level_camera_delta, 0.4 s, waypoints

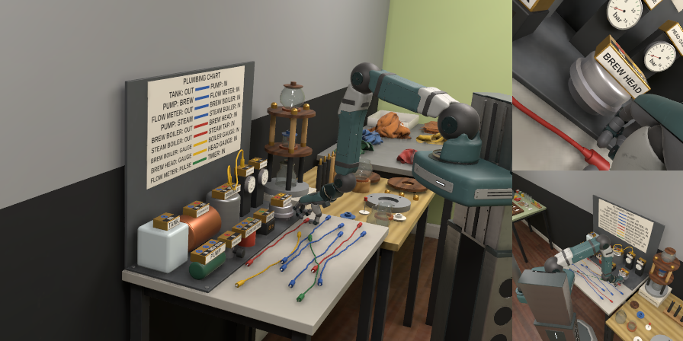R 227 773 2079, -6 98 18, -77 -16 62, 14, tips 17 27 107, 17 67 108, 7 44 74. Base. Camera 777, 2 27 96, 100 -6 0

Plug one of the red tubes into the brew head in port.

R500508500500500500501t500499500i500500500 B500500500
